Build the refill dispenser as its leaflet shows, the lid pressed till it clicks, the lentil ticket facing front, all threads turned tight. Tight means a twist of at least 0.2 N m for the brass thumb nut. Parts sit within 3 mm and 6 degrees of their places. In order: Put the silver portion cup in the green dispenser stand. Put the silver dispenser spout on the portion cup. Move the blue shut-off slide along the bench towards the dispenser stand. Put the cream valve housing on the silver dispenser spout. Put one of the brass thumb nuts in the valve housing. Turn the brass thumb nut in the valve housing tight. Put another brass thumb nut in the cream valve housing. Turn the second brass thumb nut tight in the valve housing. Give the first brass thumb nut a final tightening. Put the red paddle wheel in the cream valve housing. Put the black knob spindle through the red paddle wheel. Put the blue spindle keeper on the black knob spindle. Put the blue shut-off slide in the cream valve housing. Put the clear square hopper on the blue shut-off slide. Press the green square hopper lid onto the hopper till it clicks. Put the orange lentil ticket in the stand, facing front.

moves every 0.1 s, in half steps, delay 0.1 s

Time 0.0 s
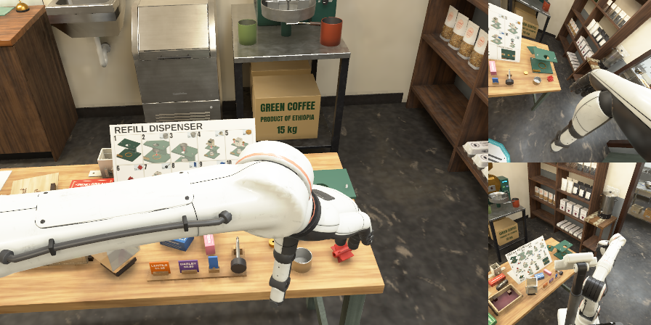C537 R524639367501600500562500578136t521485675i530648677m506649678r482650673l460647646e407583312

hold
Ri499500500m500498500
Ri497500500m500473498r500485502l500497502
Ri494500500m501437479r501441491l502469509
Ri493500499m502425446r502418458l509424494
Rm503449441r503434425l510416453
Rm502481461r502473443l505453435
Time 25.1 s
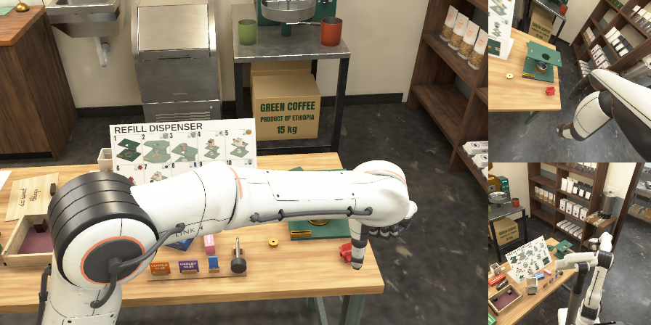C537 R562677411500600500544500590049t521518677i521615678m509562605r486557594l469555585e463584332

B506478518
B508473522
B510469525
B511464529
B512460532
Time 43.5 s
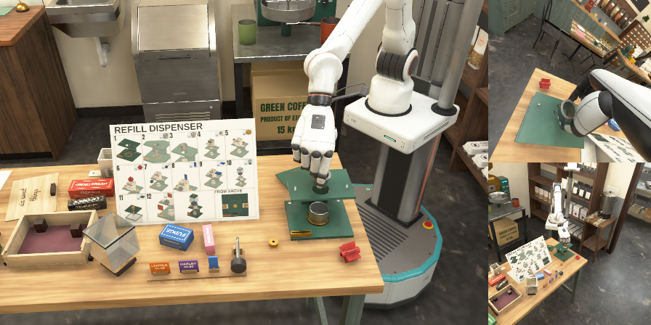C537 R549691485501600501479501402025t521534676i521596678m509564589r485561579l469560572e611584590

hold
hold
hold
R504504500495500504500
R506512499492500506500
R507516501494500505500
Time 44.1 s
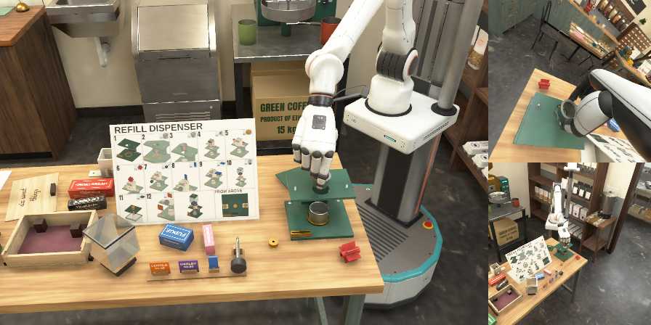C537 R549692484499600498479497402025t521534676i521597678m509564589r485561579l469560572e612584590

R505518502495500504500
R503516501
R501512502
R499504503
hold
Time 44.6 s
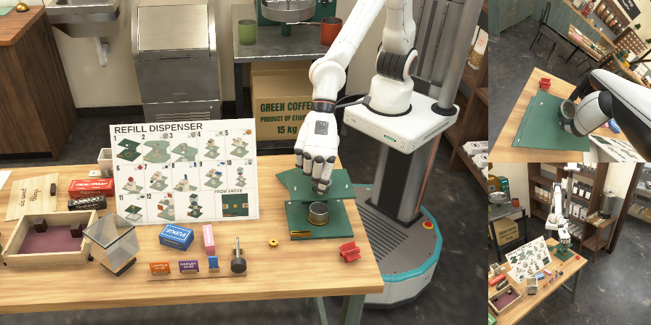C537 R550696483497600496480495402025t521534676i521596678m509564589r485561579l469560572e611584590

hold
R501498502t500509498i501491498
Rt500503500i500497500
Rt500499500i500501500
Rt500499500i500501500
Rt500498500i500501500
Rt500498500i500502500
Rt500494500i500507500m500499502r500499502l500499502
Rt501488500i501512500m500499508
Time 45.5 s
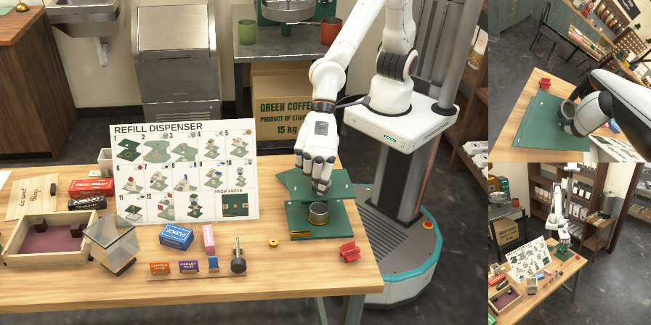C537 R550696484497600496480495402030t520531676i521600678m509564589r485561580l469560572e611584590

Rt501487500m500499508r500497508l501497507
Rt501490500m499500509r500498505l501498504
Rt501494500i500501500m499500508r501496506l501498507
Rr501498505l501499506
Rt500499500m500500503r500499504l501499505
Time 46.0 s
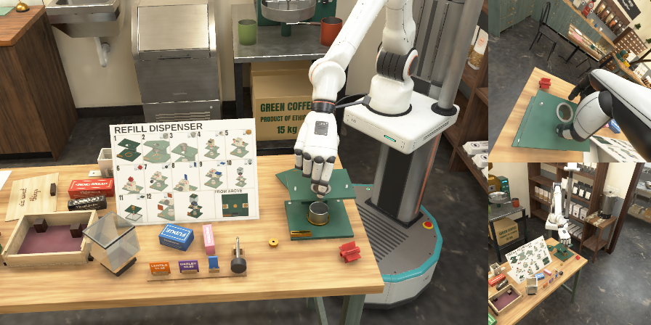C537 R550696484497600496480495402050t522516676i522611678m509562603r486556589l469556581e611584590

Rt500501500r500500502
Rt500502500m500500501r500501502l500500501
Rt500503500
Rt500504500r499501502
R501494502i500497500
R501472502t500508500i500491500
R501446502t500512500i500489500
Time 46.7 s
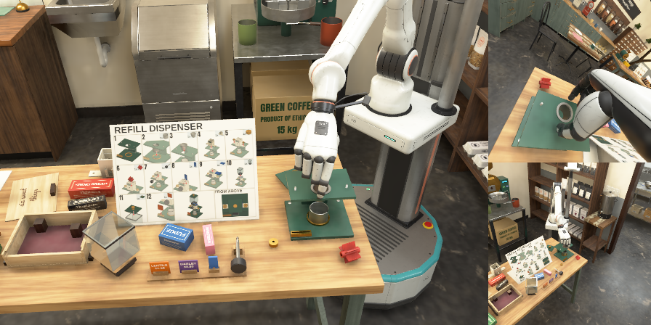C537 R550696484497600496480495402045t522520676i522609678m509562605r486557594l469555584e612584591

R495420498t500512500i500494500
R486402498t499500500i500497499
R463396506500502504500t500503500i500493499m500500498r500501498l501500499
R440396522502508508500i499499500m500500501r501500500l501500500
R423412543503516512500t500505500i500497500m500499500r501500500
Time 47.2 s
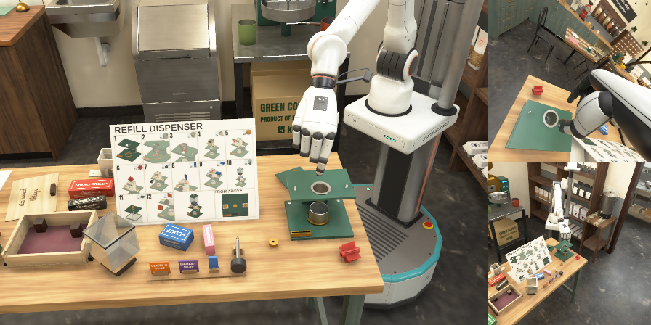C537 R544672484494600495478494403028t521530677i522598678m509562604r486557593l470555584e615582596

R412428557505522515500t500501500i500502500m500500501r500500501
R408444567506524517500
R406452573507526519500
R409458578506526522500
R410462582506526522500i499500500
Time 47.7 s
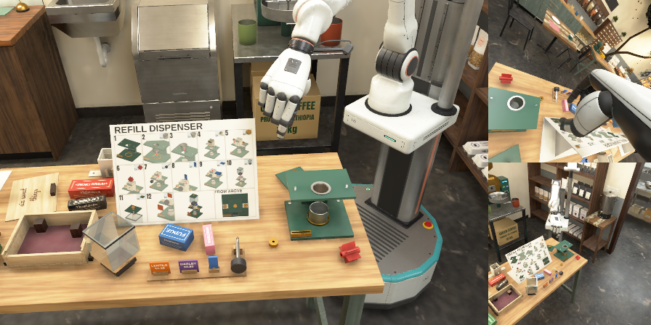C537 R519655500480598502459493409027t522533677i522600678m509562605r486557594l470555584e617580601

R414464585505526524500
R413462587506526526500
R419464591506524526500
R423464591503522525500
R425464595502522528500
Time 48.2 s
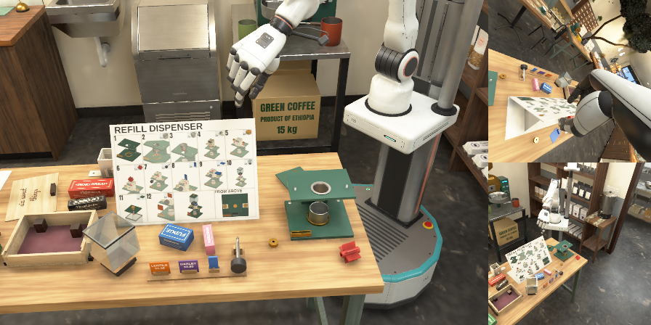C537 R497646521464593510442486420027t522533677i521600678m509562605r486557594l470555584e619580605

R429462597503520530500
R434462599505518529500
R438462604503516530500
R444466610503512530500
R453470606503508530500
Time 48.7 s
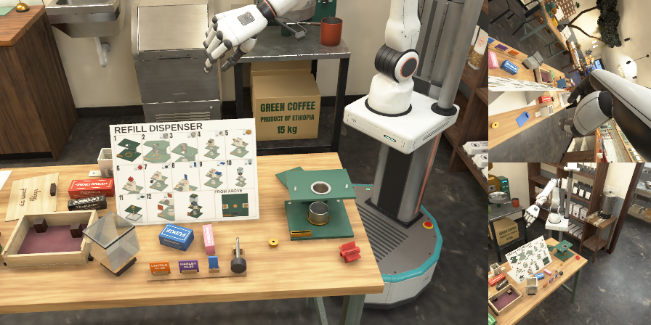C537 R475634551443580519434470431027t522533677i521600678m509562605r486557594l470555584e624579610

R471482575503506521500
R491494537502502510500
R499498521504500505500
R499498521504500505500
R498498519502498504500
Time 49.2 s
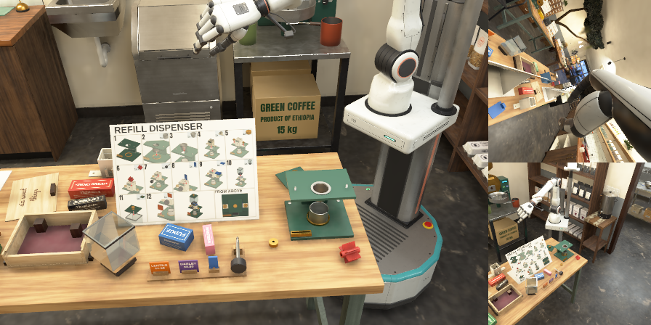C537 R469631565434572523436463432027t522532677i521600678m509562605r486557594l470555584e627579612

R498500519500498504500
R499498521
R500498518502500504500
R500498518
R500502518502498504500
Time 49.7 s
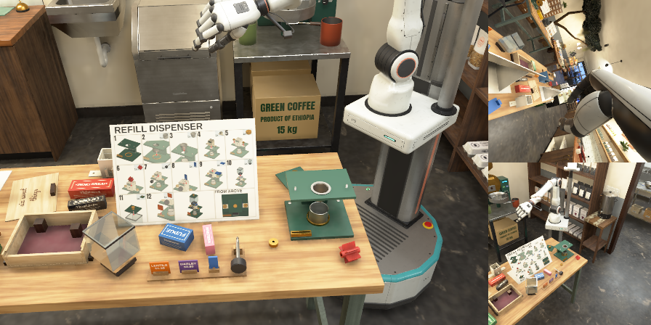C537 R468631570431569522439461431027t522532677i521600678m509562605r486557594l470555584e628579612

R500500518
R498500519500500504500
R497496521500500504500
R499498521
R501502517501498502500
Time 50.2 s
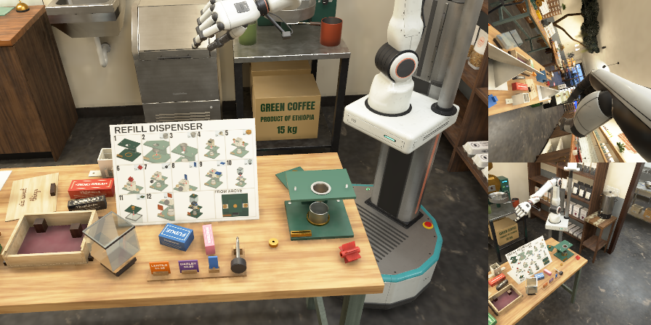C537 R467631575428566522441459431027t522532677i521600678m509562605r486557594l470555584e629579613

R508512521502494499500
R514518525501492497500e510500502
R516520525501492497500
R519526526502492495500
R520518528501492497500
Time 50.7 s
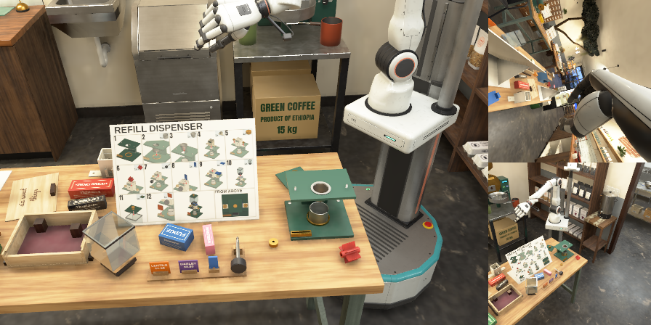C537 R469635580427566519444460427027t522532677i521600678m509562605r486557594l470555584e632579613

R516530525501494497500
R519532526502492495500
R538558535503488488500
R561584544504484480500
R573594543502484475500
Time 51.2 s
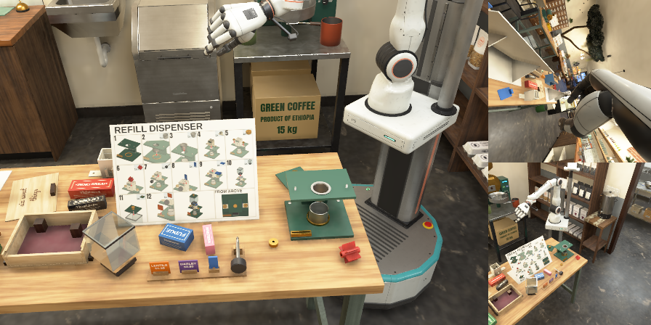C537 R477646588430570514449465421027t522532677i521600678m509562605r486557594l470555584e635579613

R577592537502486471500
R582592534501488469500
R584590533501490469500
R588588532502490466500
R591584528502492466500
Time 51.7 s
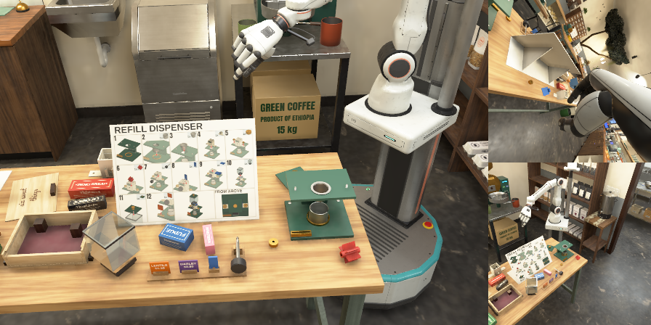C537 R499672598448585507453478415027t522532677i521600678m509562605r486557594l470555584e638579612

R592578527502494466500
R597574528501494464500
R596570526501494464500
R593568525500494467500
R589564520501496469500
